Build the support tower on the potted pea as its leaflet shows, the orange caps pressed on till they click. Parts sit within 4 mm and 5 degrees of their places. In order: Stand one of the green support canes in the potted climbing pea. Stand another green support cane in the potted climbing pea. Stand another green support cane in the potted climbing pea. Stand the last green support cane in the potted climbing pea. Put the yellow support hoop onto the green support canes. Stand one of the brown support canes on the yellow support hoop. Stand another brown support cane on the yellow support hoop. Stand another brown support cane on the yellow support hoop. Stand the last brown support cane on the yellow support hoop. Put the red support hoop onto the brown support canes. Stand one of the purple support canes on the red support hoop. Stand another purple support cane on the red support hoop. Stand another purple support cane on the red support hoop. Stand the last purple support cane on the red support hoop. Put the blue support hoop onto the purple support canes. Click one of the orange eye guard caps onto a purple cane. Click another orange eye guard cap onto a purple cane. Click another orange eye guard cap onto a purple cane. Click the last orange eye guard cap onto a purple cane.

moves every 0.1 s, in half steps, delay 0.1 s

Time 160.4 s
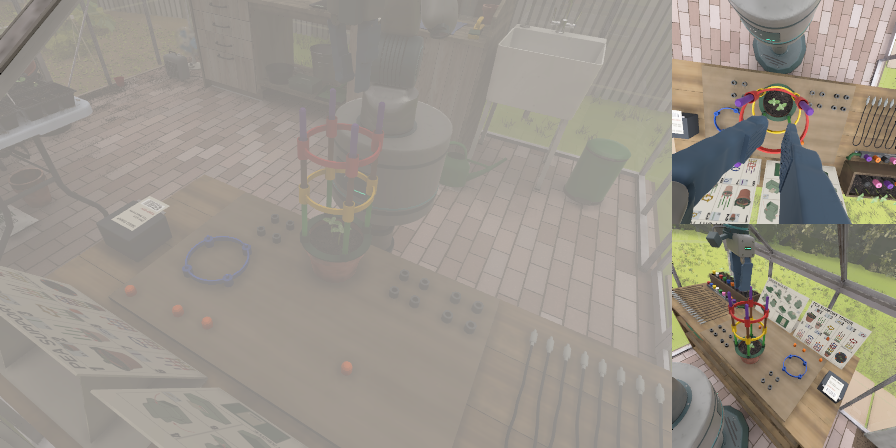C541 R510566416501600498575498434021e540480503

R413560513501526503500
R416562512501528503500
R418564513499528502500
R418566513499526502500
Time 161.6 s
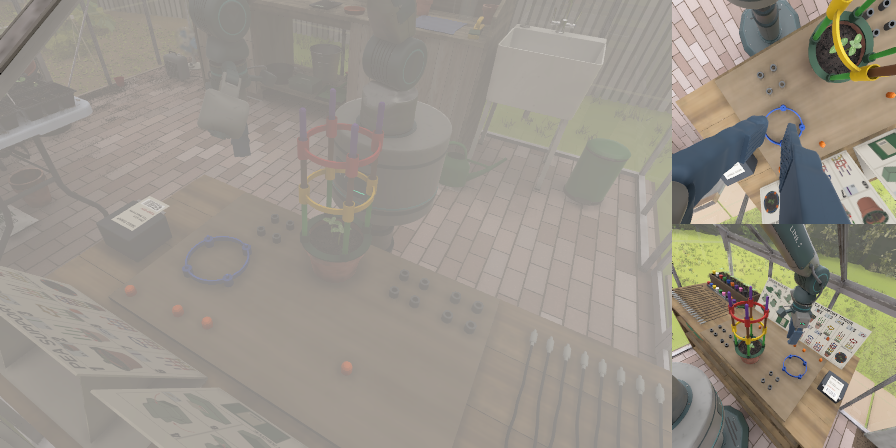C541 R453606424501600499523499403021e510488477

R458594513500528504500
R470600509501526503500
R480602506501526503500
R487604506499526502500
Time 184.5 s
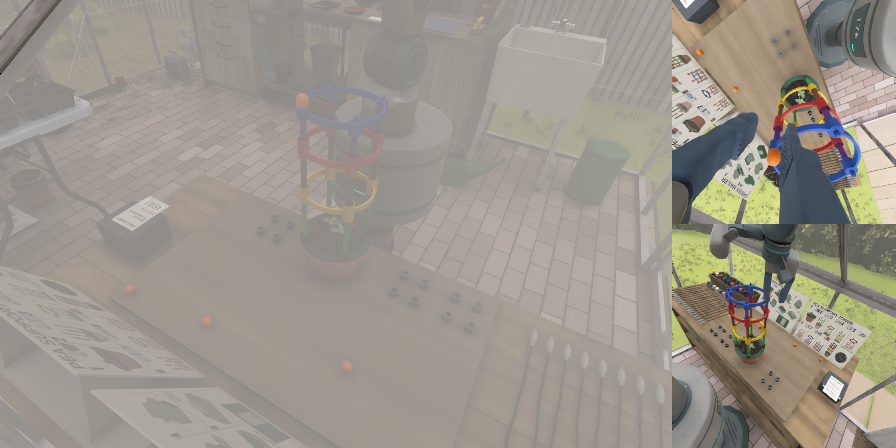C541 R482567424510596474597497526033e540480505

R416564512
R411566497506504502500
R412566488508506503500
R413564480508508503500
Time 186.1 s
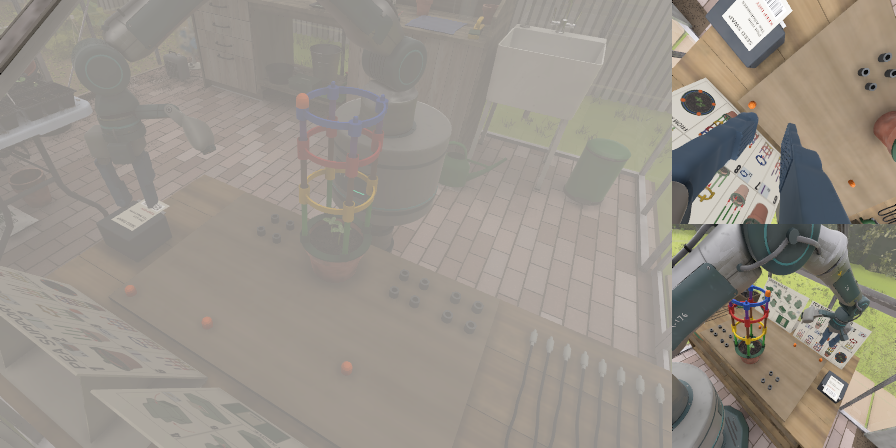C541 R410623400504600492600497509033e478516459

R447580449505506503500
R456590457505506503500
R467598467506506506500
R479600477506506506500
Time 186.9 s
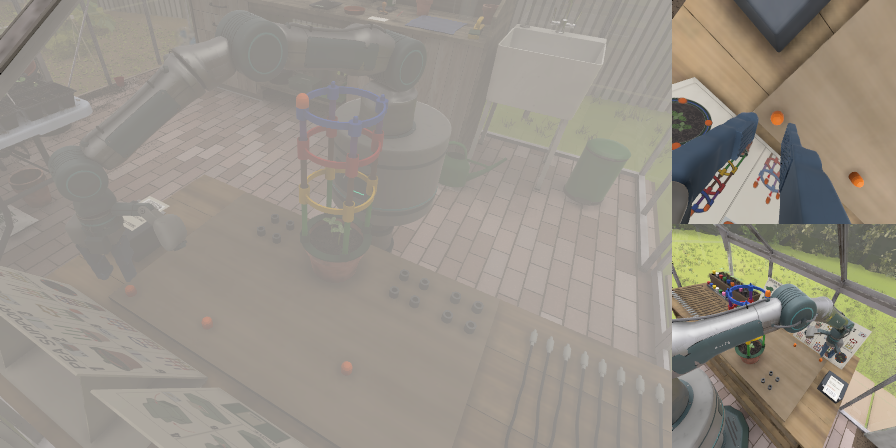C541 R395660387500600500600500500033e464557443

R504520500
hold
R503500499
hold
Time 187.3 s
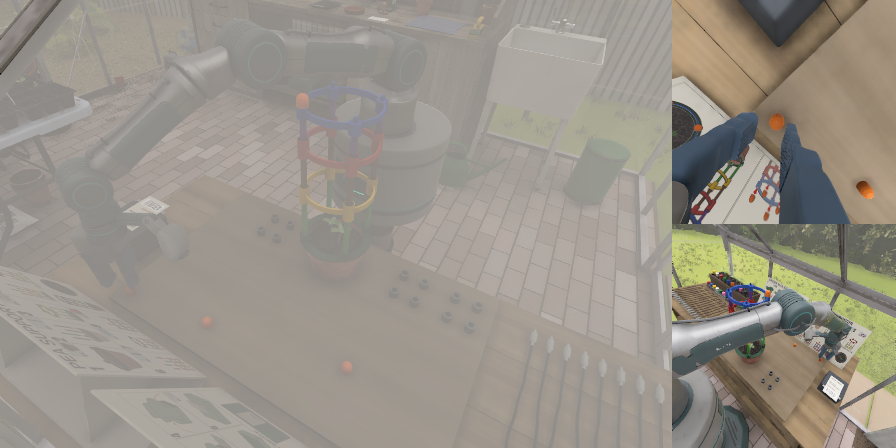C541 R395665387500600499600500500033e463561442

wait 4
R504496500
hold
hold
hold
R507512500
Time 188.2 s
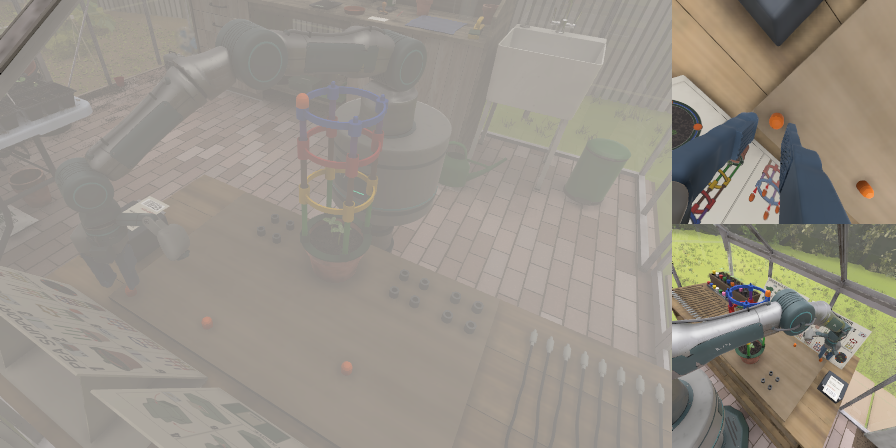C541 R395665387500600499600500500033e463561442

R509528497
R507532497
R503526499
R501518503
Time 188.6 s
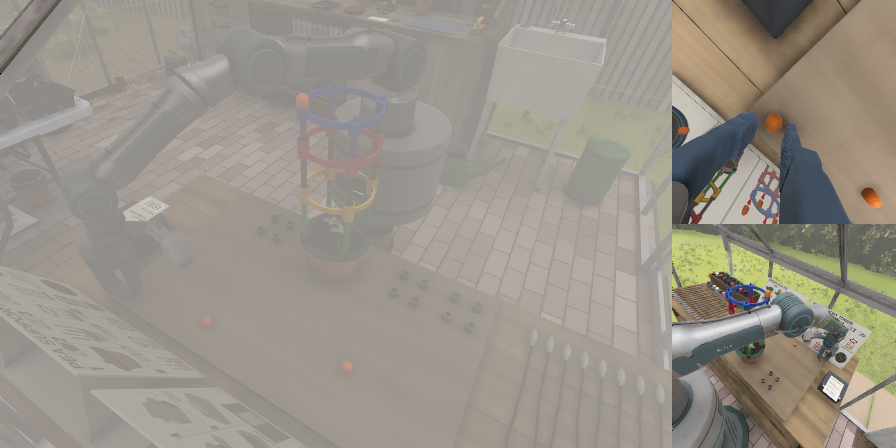C541 R396670386500600499600500500033e463564441

R499512502
R499504502
R502502501
hold
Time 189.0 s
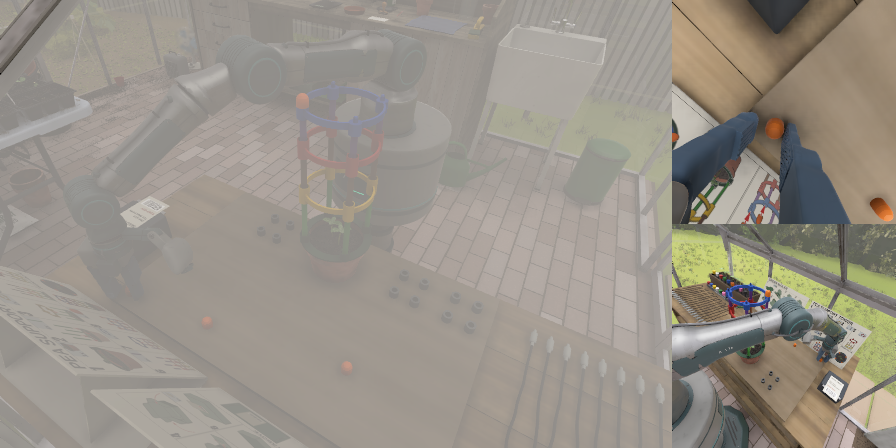C541 R396673386500600499600500500033e463567441

hold
R503496502500500500467
hold
hold
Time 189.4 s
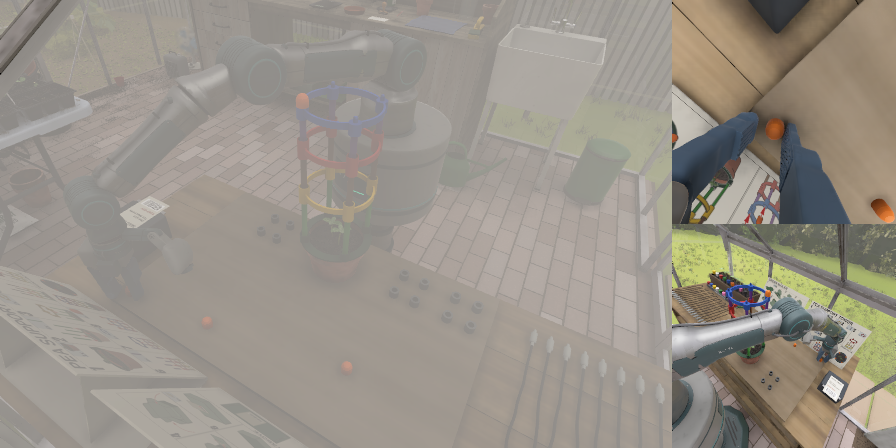C541 R396673386500600499600500500032e463568441

hold
hold
hold
R507474504
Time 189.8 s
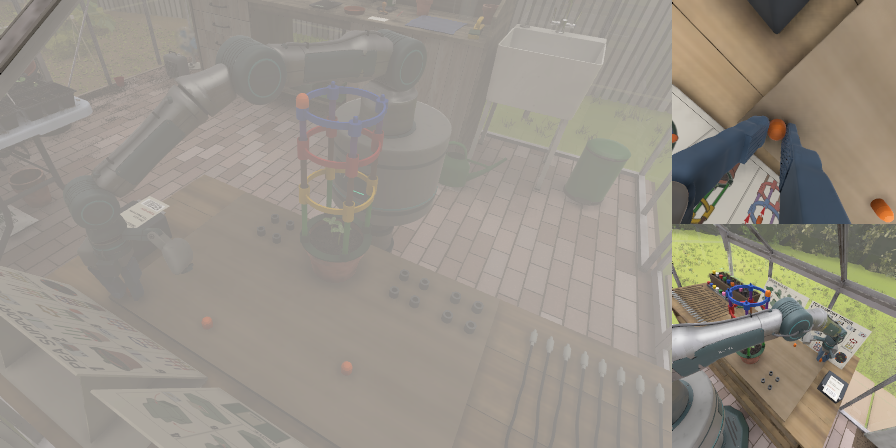C541 R396673386500600499600500500020e463568441

R512450508500502500500
R528424516500508500500
R546414528500516500500
R555406533500522500500
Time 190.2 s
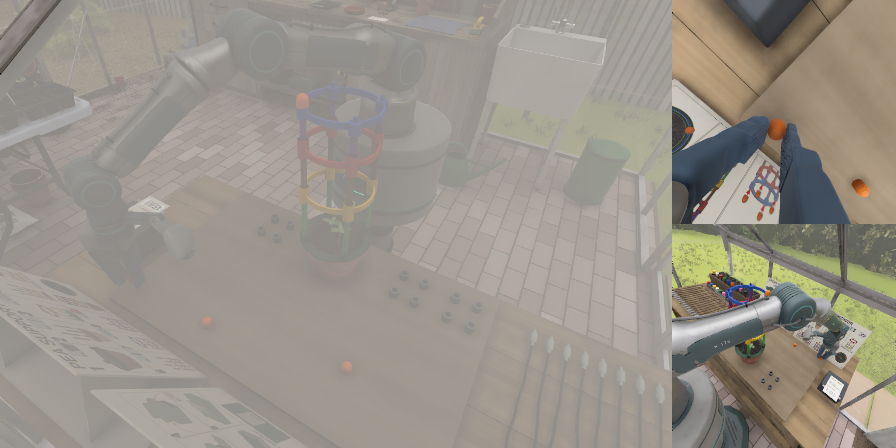C541 R399662388499600499600501496020e465556442

R558408535501526498500
R561412535501528498500
R561412535501528498500
R560412536501528498500
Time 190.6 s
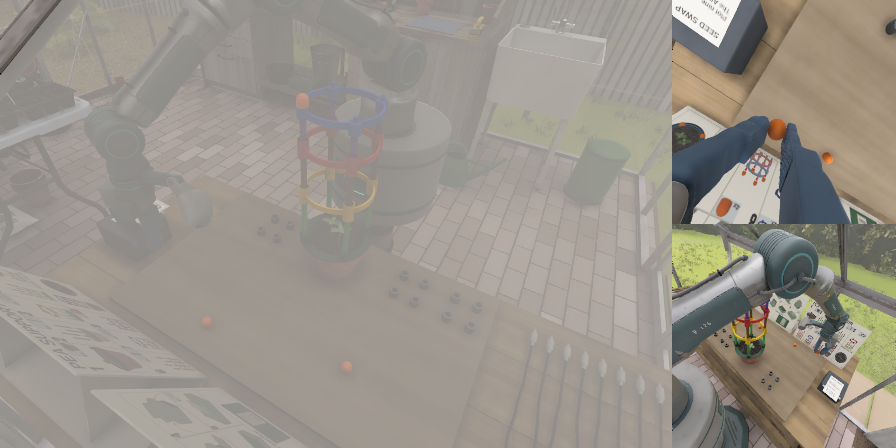C541 R412643396499600498597501476020e473530448

R562412537502528497500
R562412537502528497500
R561412535501528498500
R563412536501528498500
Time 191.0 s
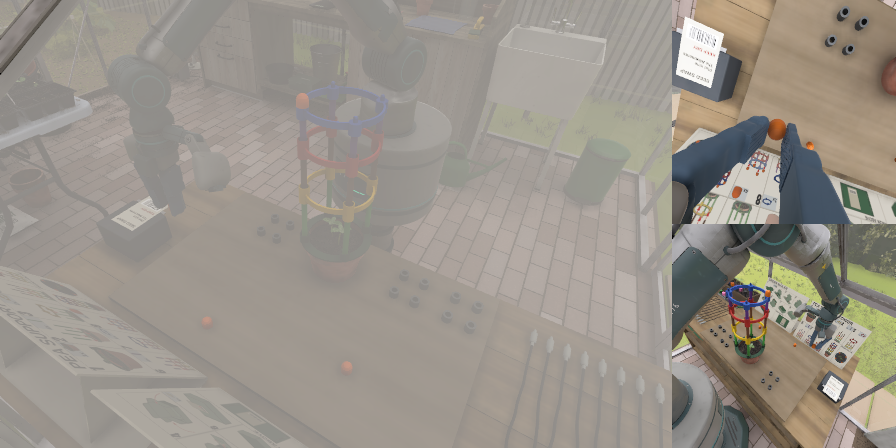C541 R425624404499600499590500456020e485511457

R563412536501528498500
R564414534501528498500
R563414531501528498500
R566414531501528498500
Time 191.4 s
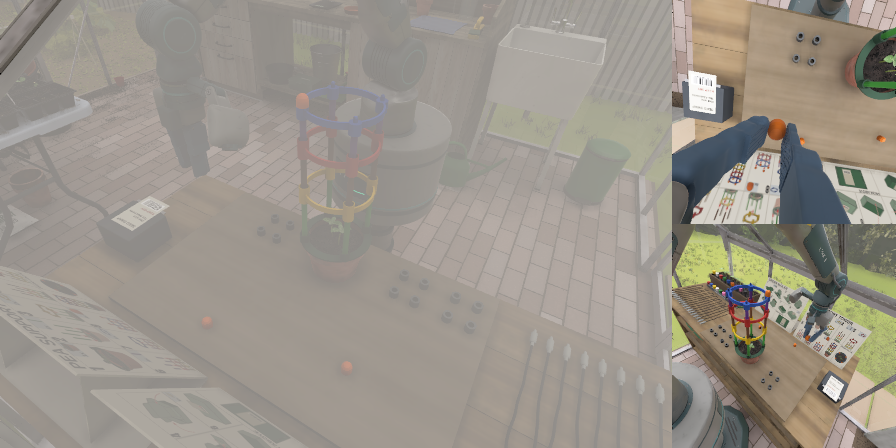C541 R438606412499600499578500438020e499497467

R571418530501530498500
R576422526501530498500
R580424523499528497500
R583428523499528497500
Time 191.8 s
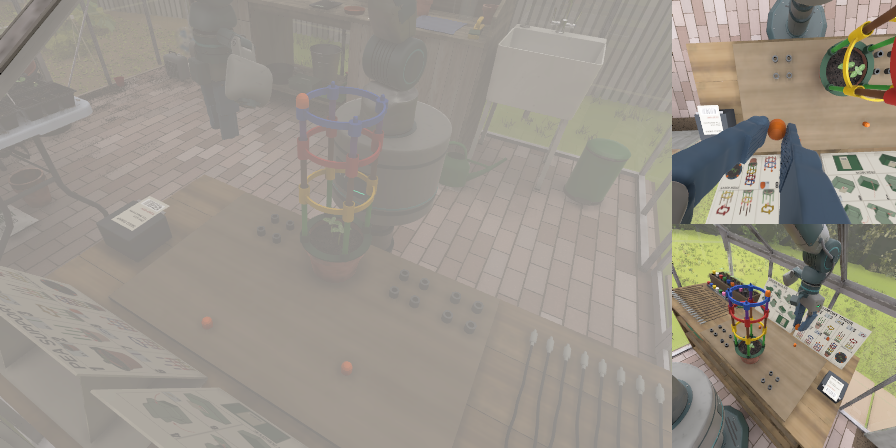C541 R454589418499600499563500422020e514487479

R585430519501528498500
R589434517501528498500
R592436516501528498500
R593438515499528497500
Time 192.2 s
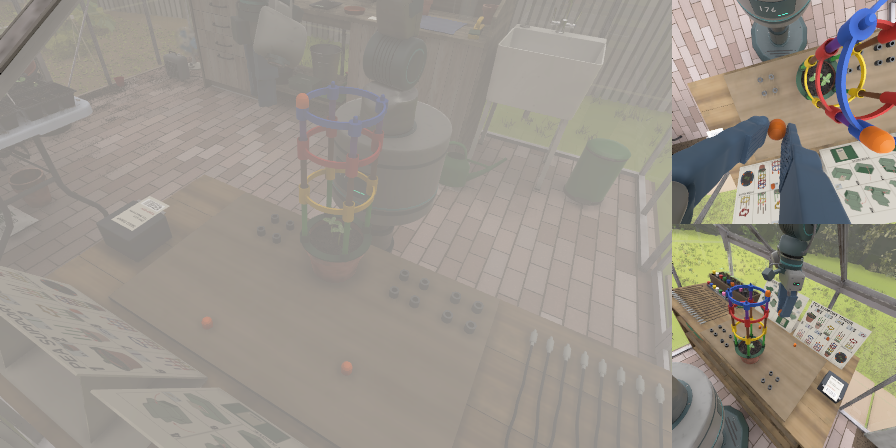C541 R473575422499600498545499411020e529481492

R593442515499526497500
R591448514501522498500
R585456512501518498500
R567476510
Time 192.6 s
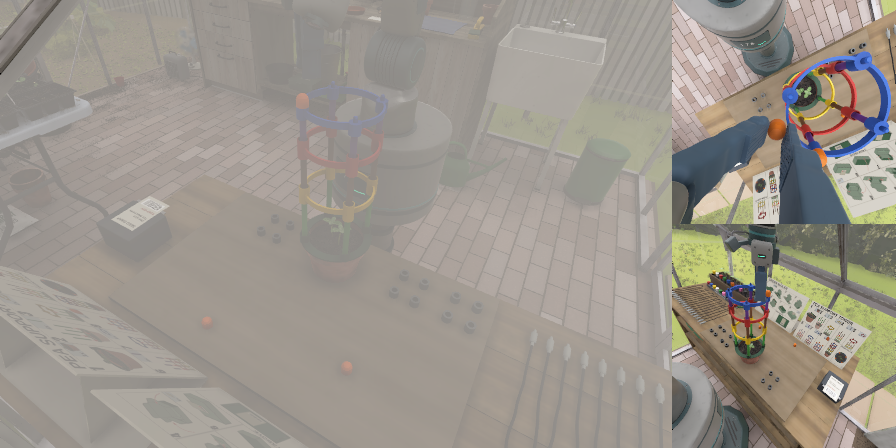C541 R493563426499600498528499404020e540480505

R543498507
R521508501
R506512502
R502508501
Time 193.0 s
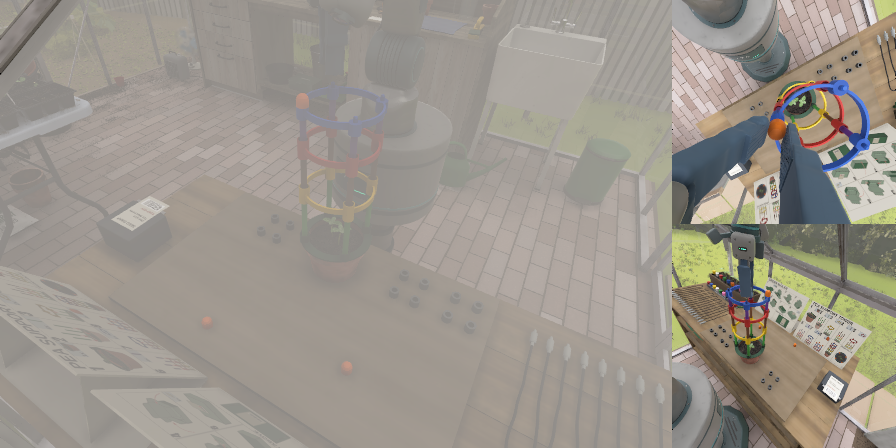C541 R501563427500600498525499403020e543480510

R501502503
hold
hold
hold
hold
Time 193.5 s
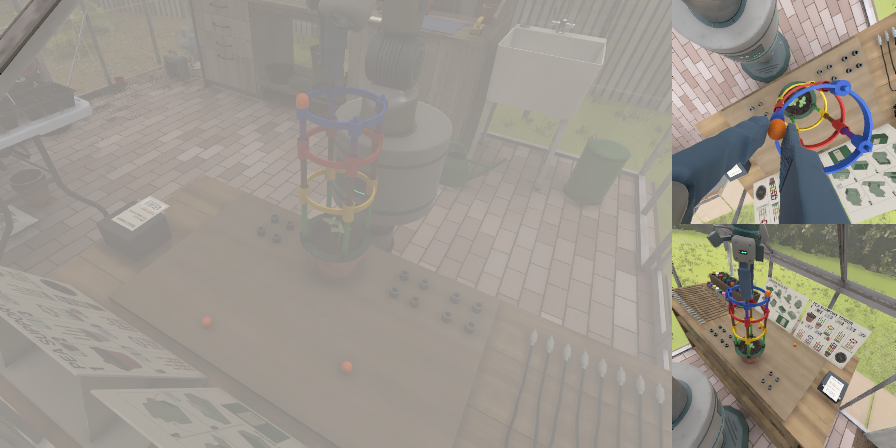C541 R500564427500600498525498403020e543480510

hold
R501498503
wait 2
R499508502
R498518503
R498520503
R501516503
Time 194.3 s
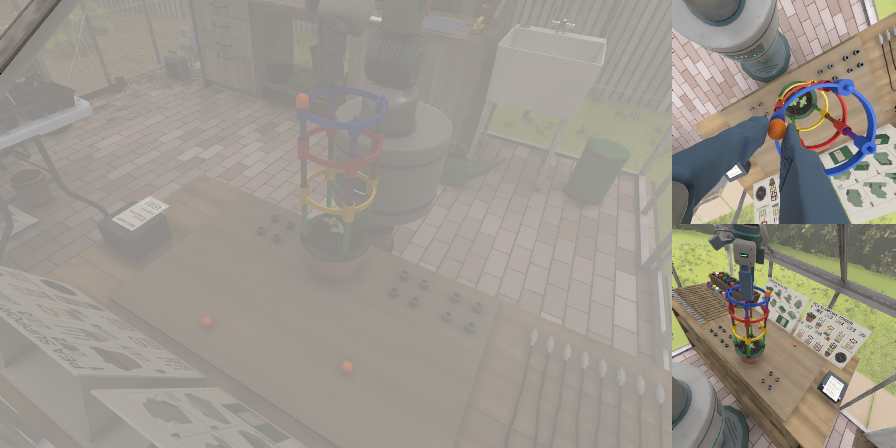C541 R500566427500600498525499403020e543480509

R502508504
hold
hold
R502498501
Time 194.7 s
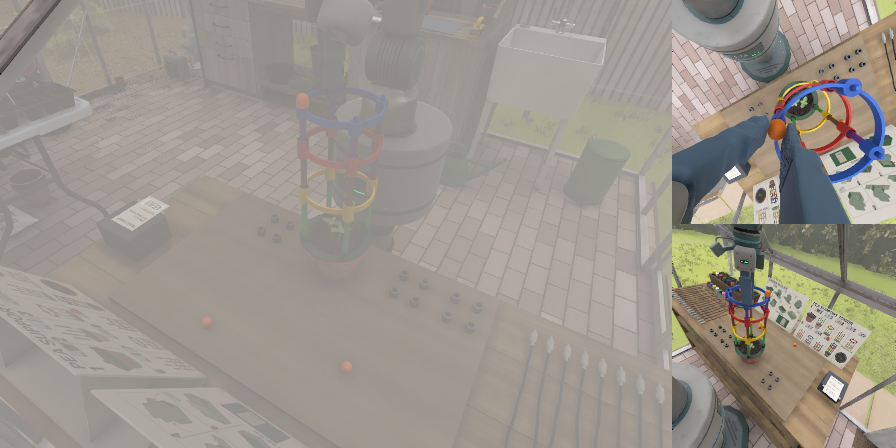C541 R500569427500600498525498403020e543480509

R502500501
R501508503
R501518503
R501520503
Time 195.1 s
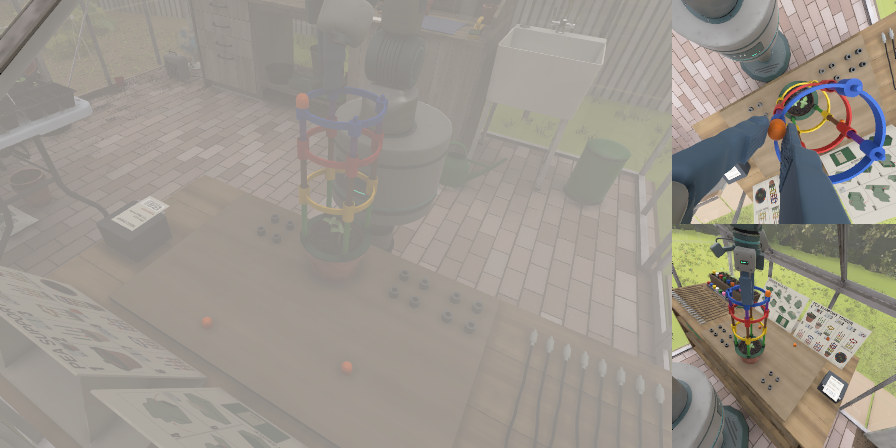C541 R500570427500600498525498403020e542480508

R502524501
R502526501
R502520501
R502506501
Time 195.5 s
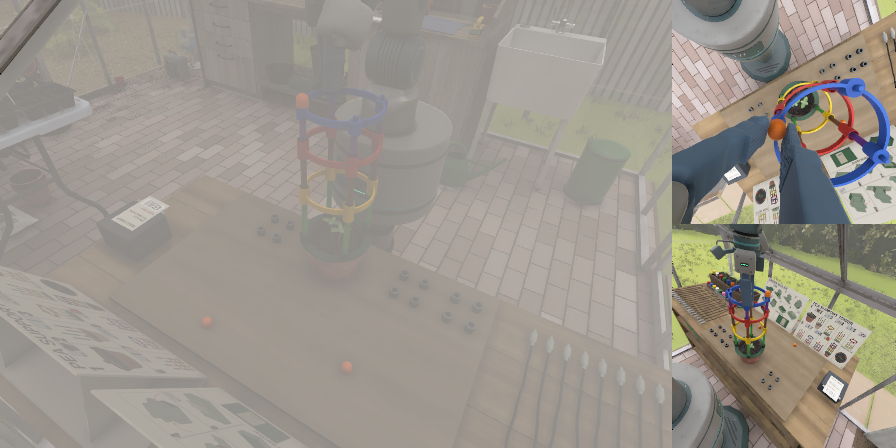C541 R500570427500600499525499403020e542480508

R502490501
R502486501
R502488504
hold
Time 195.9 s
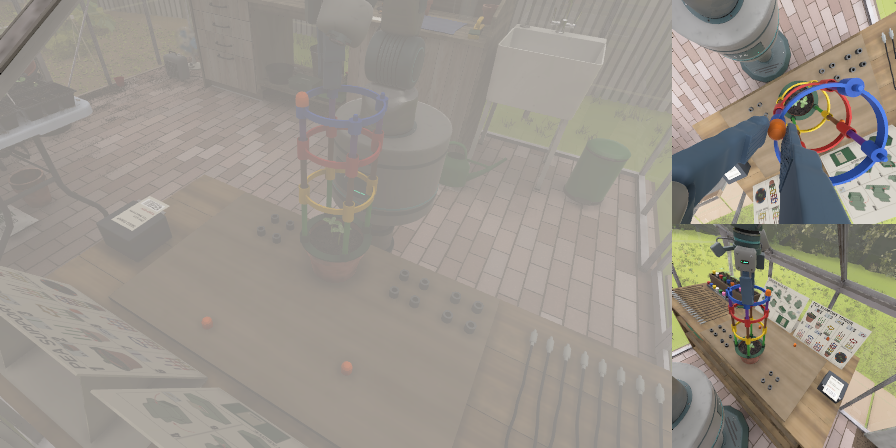C541 R500569427500600499525499403020e542480508

hold
hold
R502502501
R502506501
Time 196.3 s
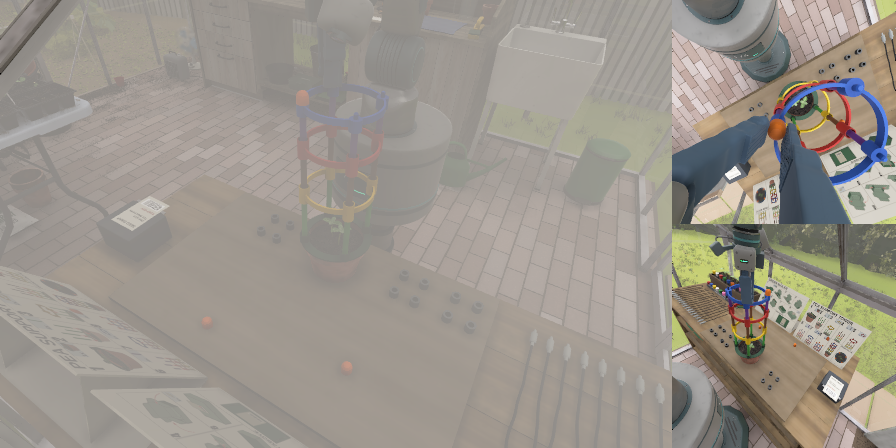C541 R500569427500600498525499403020e542480509

R501506503
R501504503500500500513
hold
hold
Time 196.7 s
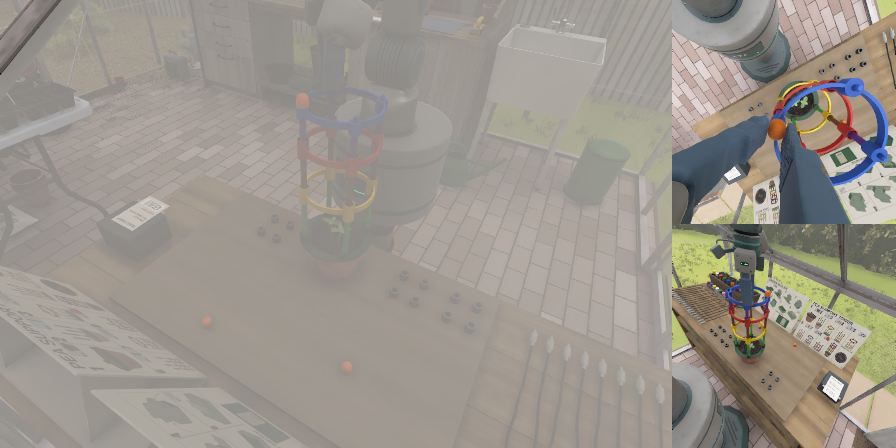C541 R500570427500600498525499403020e542480508

hold
R502496501
R503474499
R505456496
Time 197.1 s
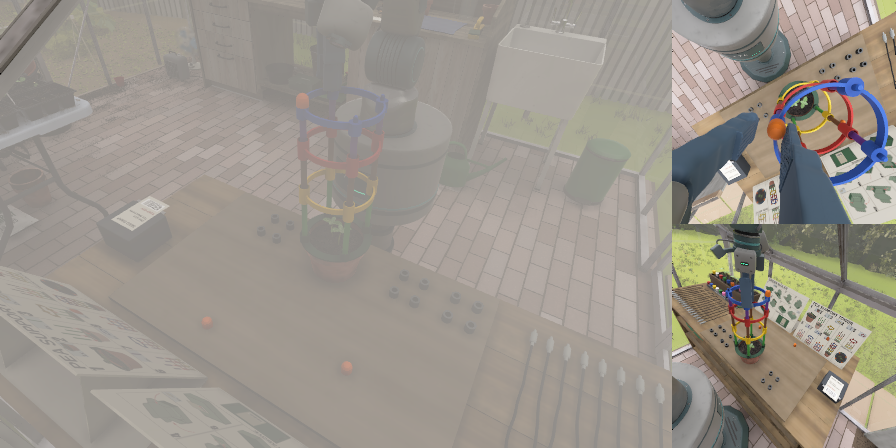C541 R500569427500600499525499403033e542480508

R513450487
R525456473499500502500
R544474450497498505500
R562494433496496507500
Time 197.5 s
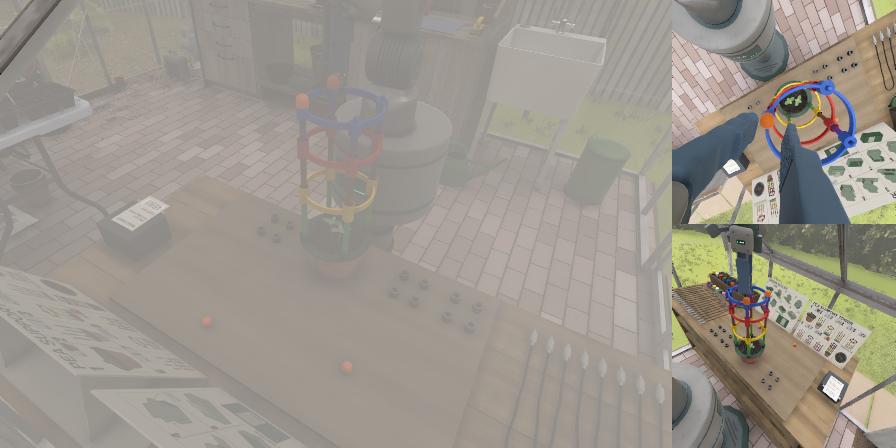C541 R504560422498600498525498403033e542480509

R569508426495494508500
R570516424493494510500
R569522423493494510500
R564528423495494508500
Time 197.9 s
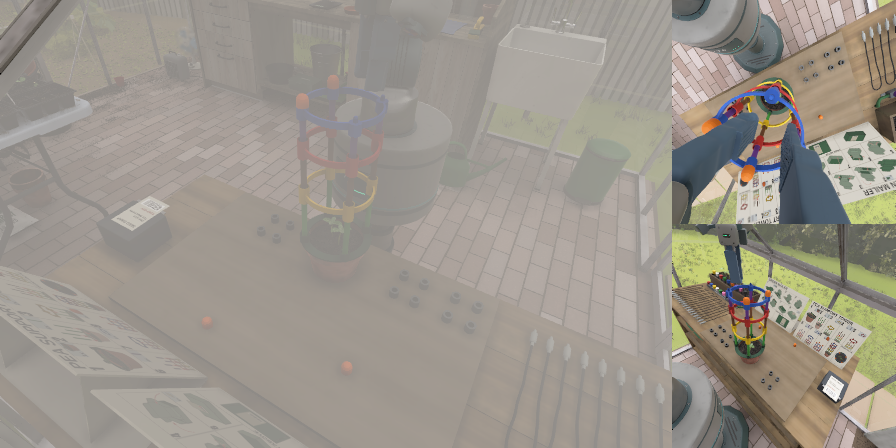C541 R519562405491599494529497404033e540480502

R557536423495494508500
R548544422495494508500
R534556422493494510500
R516566424493496510500
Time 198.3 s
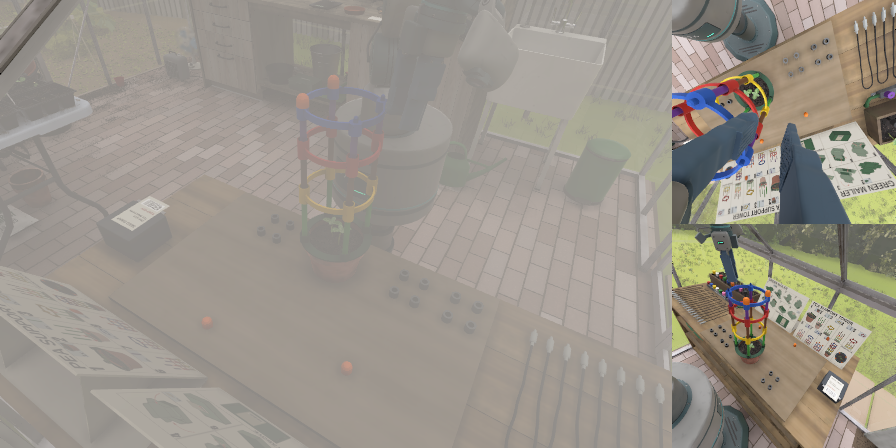C541 R531571388484598491534497406033e540481487

R494574432493496507500
R476580442493494507500
R462584452493494510500
R454584456493494510500
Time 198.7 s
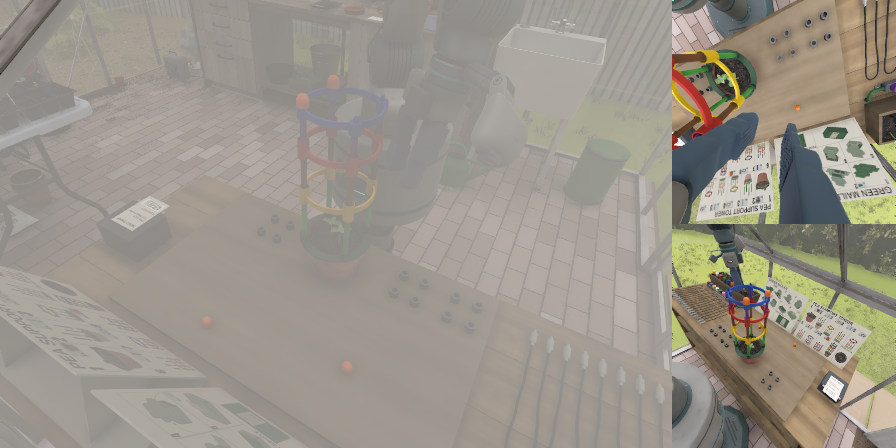C541 R529588373478597487537496407033e542486470

R452584457493494510500
R453582455495494511500
R456582450495494511500
R460582448495494511500
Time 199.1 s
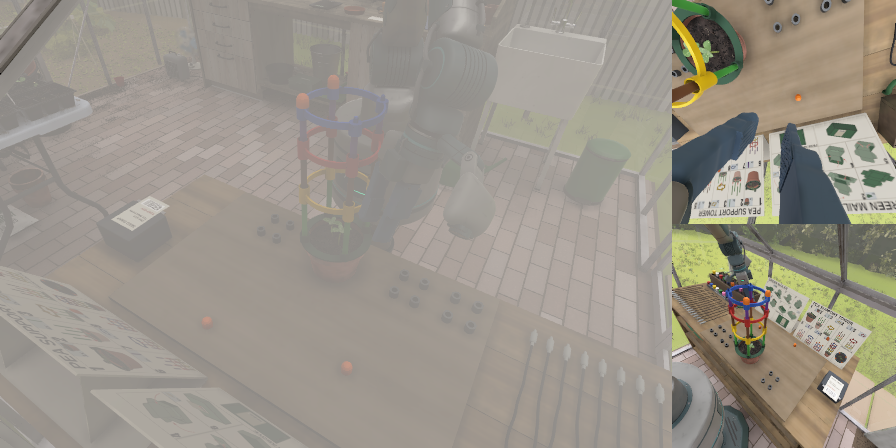C541 R520606362471594483542497409033e540493455

R464582446495494511500
R470580443495496511500
R476584444495496511500
R481590452495494511500
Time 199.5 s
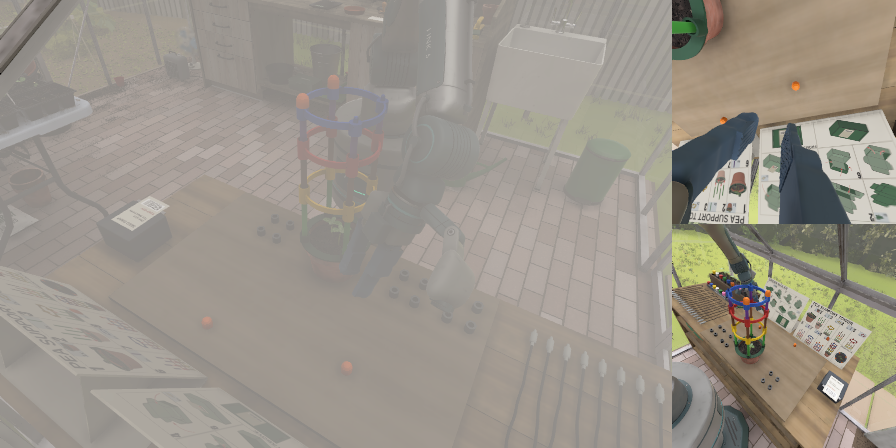C541 R513625349465592480545498411033e539505438

R487596465494494513500
R490598475495494511500
R494596484495496508500
R493590493496496507500
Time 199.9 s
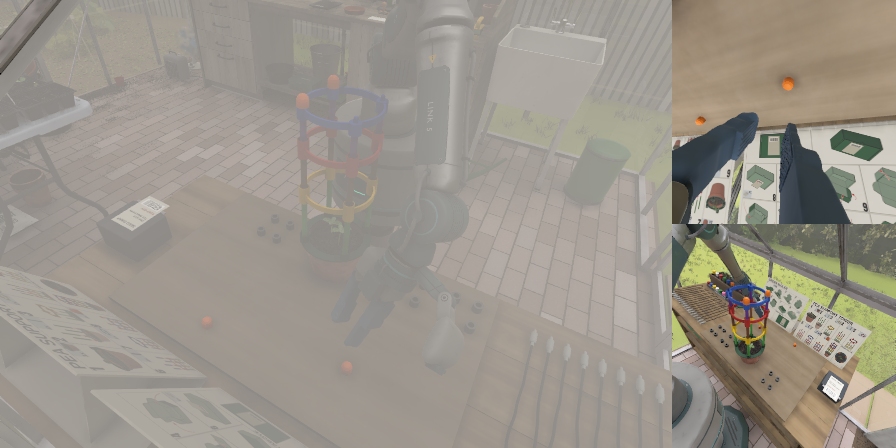C541 R511646341458588477548500412033e539520424

R496572500
R496552502
R498532503
R500518504
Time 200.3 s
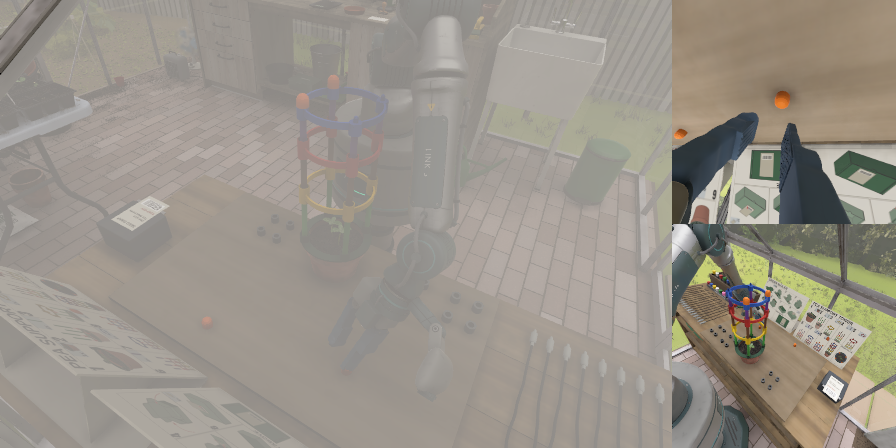C541 R510661340457587475550500413033e540531417

hold
hold
hold
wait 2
R498496503
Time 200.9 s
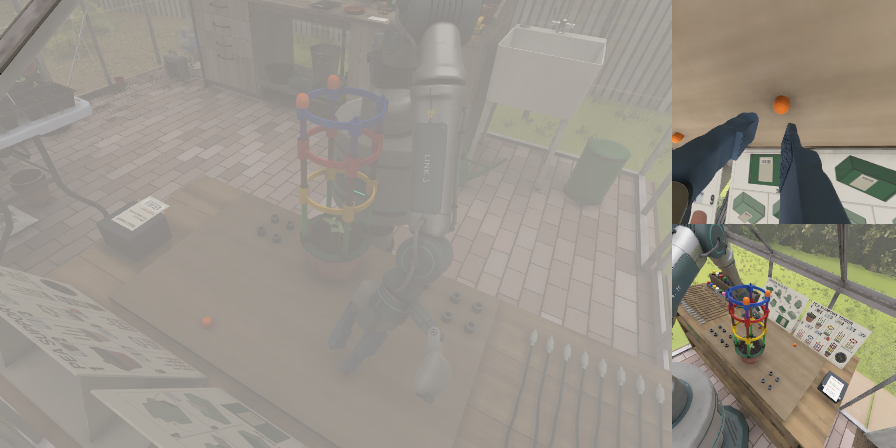C541 R510662340457587475550499413033e539532416

hold
hold
hold
R503512502
R504528500
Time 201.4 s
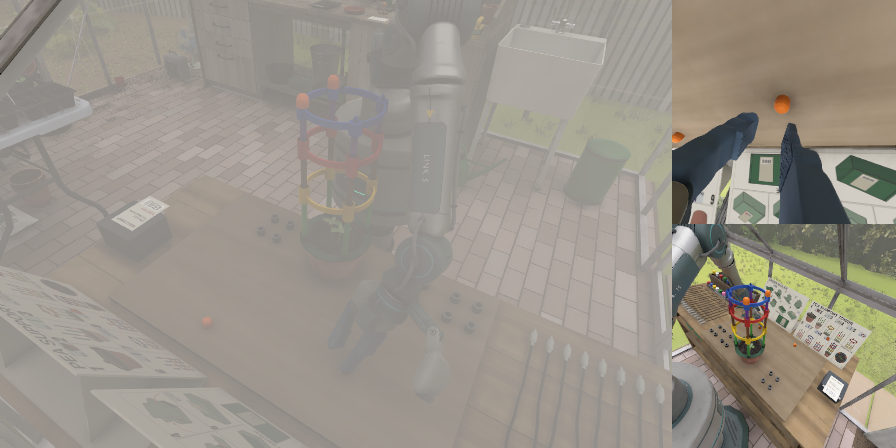C541 R510662340457587475550499413033e539532416

R504532500
R501526503
R500518504
R498512506
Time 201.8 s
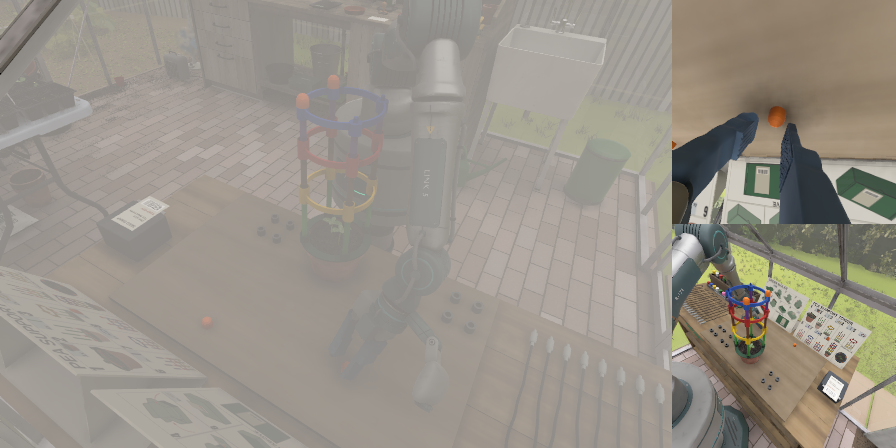C541 R511669339457587475550500413033e540537414

R498506506
hold
hold
hold
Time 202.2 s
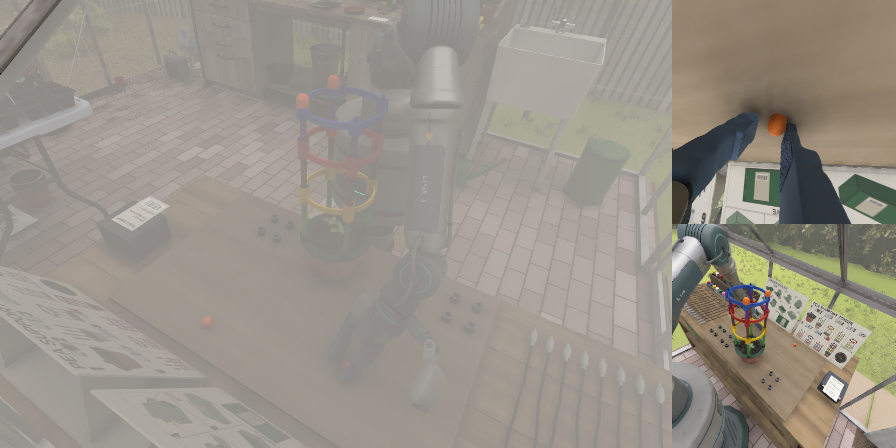C541 R511671340457587475550499413033e540538413

R501496503499500502467
hold
R501498503500500500500
hold
hold
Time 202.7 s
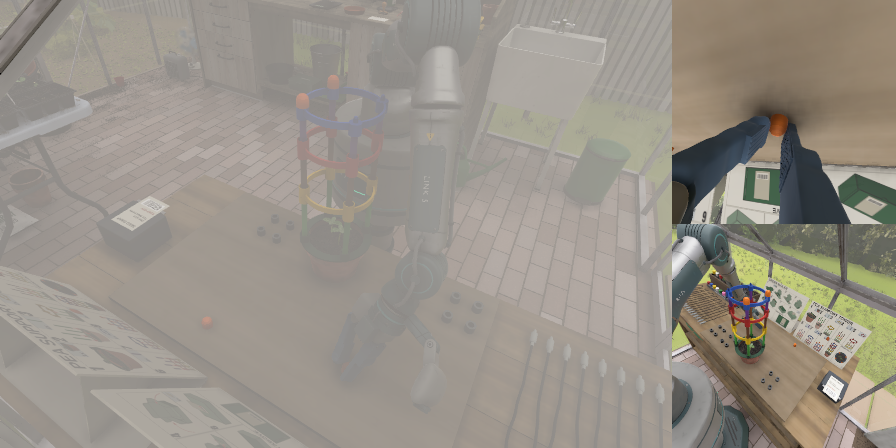C541 R511671340456586475550500413019e540539413

hold
R498472503
R498444503
R500416504
